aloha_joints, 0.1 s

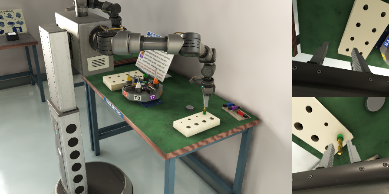R joints 93 42 -123 75 -60 10 -21, 572 -430 104, 0 0 -100, 56 83 0, 31. L joints 114 57 -121 118 -75 6 -34, 440 399 232, 0 0 -100, -3 -100 0, 58. Torso joints 812. Base. Camera -513 -1501 889, 48 75 -45, 84 -54 0
[1.994, 1.003, -2.120, 2.062, -1.301, 0.112, -0.585, 0.53, 1.625, 0.731, -2.148, 1.308, -1.054, 0.172, -0.367, 0.29, 0.812, 0.000, 0.000, 0.000]

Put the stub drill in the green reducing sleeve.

[1.994, 1.004, -2.120, 2.064, -1.301, 0.111, -0.585, 0.53, 1.567, 0.717, -2.147, 1.270, -1.010, 0.156, -0.377, 0.29, 0.812, 0.000, 0.000, 0.000]
